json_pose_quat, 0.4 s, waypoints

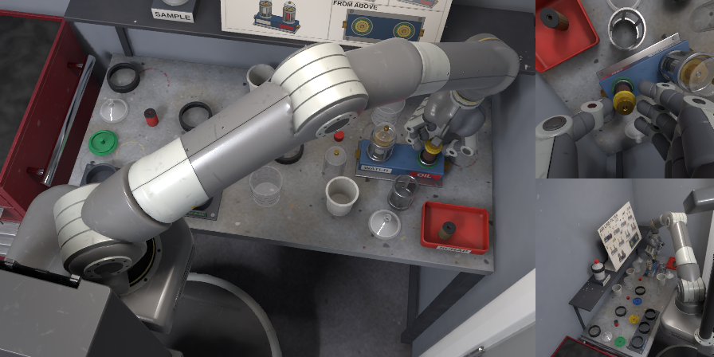R 503 -516 128, 3 5 -100, 39 92 6, 33, tips 0 -29 175, 30 26 178, 0 27 178, -30 27 178. Base. Camera -183 -330 1199, 43 12 -90, 24 -97 -1
{"arm": {"position": [0.503, -0.516, 0.128], "rotation": [0.009, 0.200, 0.979, 0.030], "gripper": 0.033, "thumb": [0.000, -0.029, 0.175], "index": [0.030, 0.026, 0.178], "middle": [0.000, 0.027, 0.178], "ring": [-0.030, 0.027, 0.178]}, "base": [0.000, 0.000, 0.000]}

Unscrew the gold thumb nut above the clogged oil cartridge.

{"arm": {"rotation": [0.021, 0.589, 0.807, 0.023], "thumb": [0.000, -0.029, 0.176], "index": [0.030, 0.026, 0.177]}}
